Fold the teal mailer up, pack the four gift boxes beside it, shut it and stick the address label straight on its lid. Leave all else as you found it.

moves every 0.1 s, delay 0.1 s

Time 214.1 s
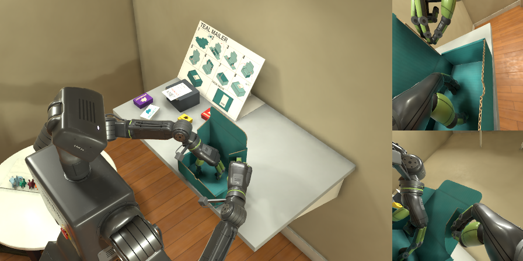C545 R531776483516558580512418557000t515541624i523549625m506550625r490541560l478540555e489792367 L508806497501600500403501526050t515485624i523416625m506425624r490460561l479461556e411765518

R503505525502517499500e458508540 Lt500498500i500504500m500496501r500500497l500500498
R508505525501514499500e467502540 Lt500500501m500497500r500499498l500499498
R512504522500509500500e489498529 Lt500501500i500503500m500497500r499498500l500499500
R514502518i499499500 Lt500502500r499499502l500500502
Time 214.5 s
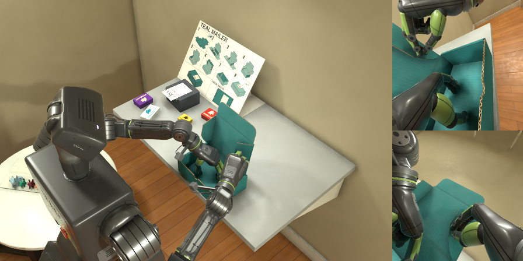C545 R533776492535555576523416550000t515541624i524550625m506549624r490541560l478540555e472796383 L508806497501600500403501526052t515485624i524416625m506420625r490460558l479460553e411765518

R512501512 Li500502500r500500503
L496514500r500500503l500501503
Ri499498499 Lt500502501m500498501r500500503
Rt500503498
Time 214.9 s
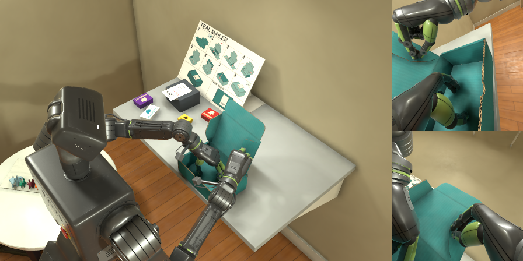C545 R536777496536555576524416549000t515541624i524550625m506547623r490541560l478540555e475795387 L508806497501600500403501526053t515486624i523416625m506419624r490459562l478460556e411765518

Ll501500501
Rm500502502 Lr500500501l501500501
Lt500503500
Lr500501501l500500501
Rt500504499
R501501501
R493500489499495500500
R484498474498489500500
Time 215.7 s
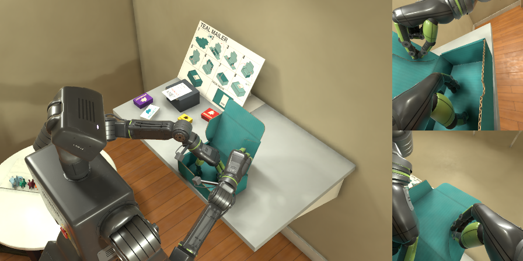C545 R536777495536555576524416549000t515540624i523549625m506547623r490541560l478540555e474795387 L508806497501600500403501526053t515486624i523417625m506419625r490460565l479461558e411765518

R487497471498484500500e537495449
R496497477498482501500e555483451 Lr500500501
R503497483497482501500
R506499485497484500500e560465462
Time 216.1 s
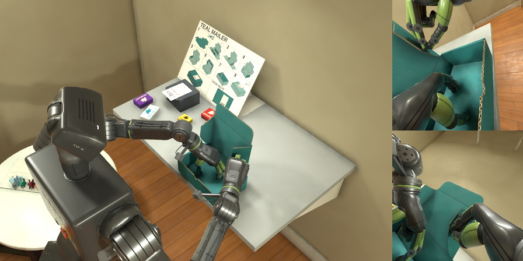C545 R531776485520557580513418555000t515541624i523549625m506549625r490541560l478540555e489792368 L508806497501600500403501526053t515486624i523417625m506419625r490460565l479461558e411765518

R510500485496485500500e544469475 L495514501
R514500486496484501500e527479490
R517499488496483500500m500499500
R520499489496483500500
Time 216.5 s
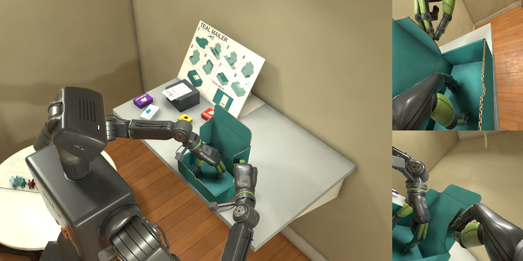C545 R535776477501562578501422562000t515541624i523550625m506549625r490541560l478540555e508780357 L509806497501600500403501526053t515487624i523417625m506420625r490460565l479461558e411765518

R517498491496486500500
R508498496498493500500m500499499
hold
hold
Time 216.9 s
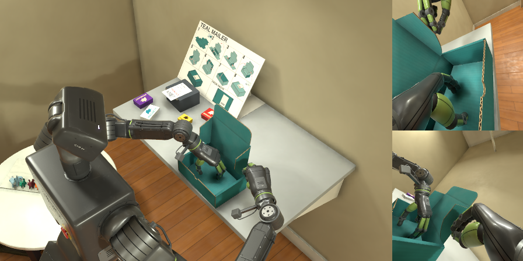C545 R541776473487566574488425565000t515541624i523550625m506549625r490541560l478540555e513777360 L509806497501600500403501526053t515487624i523417625m506420625r490460565l479461558e411765518

hold
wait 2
R501500501
Rt500504499
R500500502
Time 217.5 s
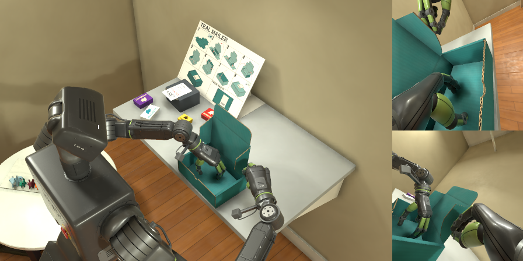C545 R541776473487566574489425565000t515541624i523550625m506549624r490541560l478540555e513777360 L509806497501600500403501526053t515487624i523417625m506420625r490460565l479461558e411765518

hold
hold
R500499496499499500500 L494498500
R499499491498497499500 L493481500t500503501i500499501m500496501l500500501
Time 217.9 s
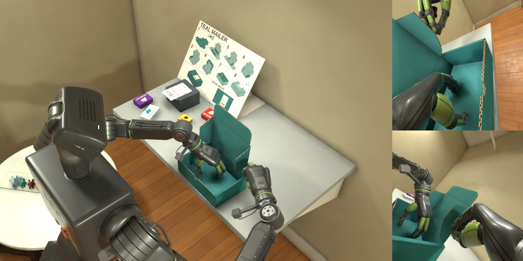C545 R541776473487566574488425565000t515541624i523550625m506549624r490541560l478540555e514777360 L508806497500600500403500526055t515488624i523417625m506418625r490460565l479461558e411765518

R498499489498497499500 L495460498t500506500i500496500m500495500
R498498488499498499500m500499500 L494448495t500507500i500494500m500494500r500500501e504479513
R497498487499498500500 L488449491t500506500i500495500m500494500
R498499488498498500500 L481459489i500497500m500497500
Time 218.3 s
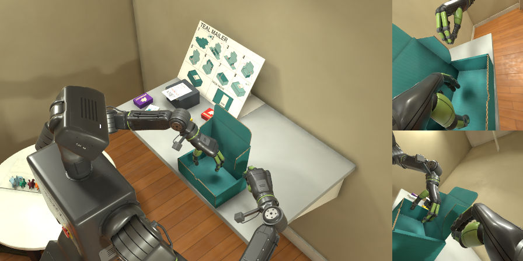C545 R541776468485568572485427566000t515541624i523550625m506549625r490541560l478540555e514775357 L506789496500600501403500526066t515494624i523413625m506412625r490460566l478461559e412760522

R499500489498497499500t500504499 L471478496
R498499490498497499500 L463496507
R498499490498498499500 L461502523
R498498490498498499500 L464501536
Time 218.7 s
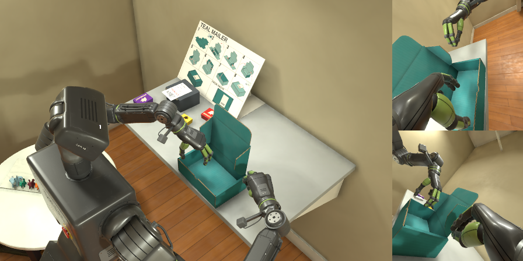C545 R541776463483570569482429568000t515541624i523550625m506549625r490541560l478540555e514774354 L492782497500600501403499526070t515496624i524411625m506411625r490460566l478461559e403756526

R499499490498498500500 L467500542
R499500489498497500500 L468499543
R499500488498497499500 L469499544
R499499488498498499500 L471499545500502500500
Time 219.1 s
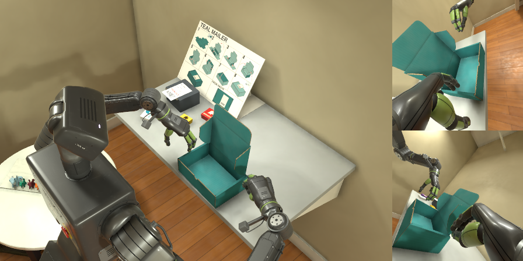C545 R540776459481572566479431569000t515541624i523550625m506549625r490541560l478540555e515772351 L478782515500600501404500526071t515496624i524411625m506411625r490460566l478461559e384751529

R499499489498498500500 L473499545500503500500
R499499489499498500500 L474499546500503501500
R499499489499498499500 L475500546500504501500
R499499489498497499500 L475500547500505500500
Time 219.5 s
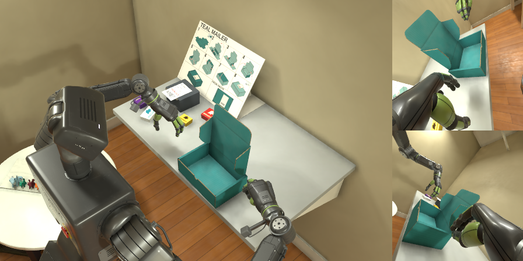C545 R540776454479574564477433570000t515541624i523550625m506549625r490541560l478540555e515771348 L467782536499600500405499530071t515496624i524411625m506411625r490460566l478461559e373745530

R498499489498497499500 L475499546500505500500
R499499489498498499500 L475498546501504500500
R499499488498498500500e503493492 L475499546501504500500
R499499488498497500500 L476499546500504501500
